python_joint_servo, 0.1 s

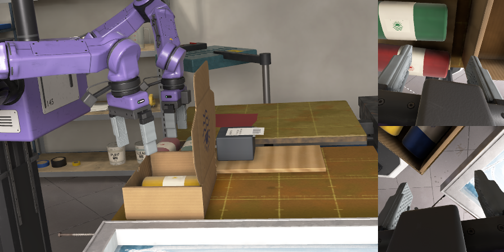R joints 129 61 57 110 -41 -98 12, 477 -264 197, 4 8 -100, 87 -49 0, 94. L joints 128 25 50 109 -40 -73 85, 450 85 132, 0 0 -100, 0 -100 0, 81. Torso joints 715. Base. Camera 948 -1259 527, -31 91 -26, 95 30 -8
right.servo_j([2.250, 1.071, 0.997, 1.925, -0.721, -1.703, 0.204])
right.gripper.move(0.094)
left.servo_j([2.237, 0.433, 0.879, 1.900, -0.701, -1.274, 1.477])
left.gripper.move(0.081)
torso.move(0.715)
base.move(0.000, 0.000, 0.000)

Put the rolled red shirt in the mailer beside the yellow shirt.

right.servo_j([2.275, 1.137, 0.979, 1.947, -0.726, -1.737, 0.212])
left.servo_j([2.212, 0.494, 0.904, 1.958, -0.757, -1.297, 1.298])
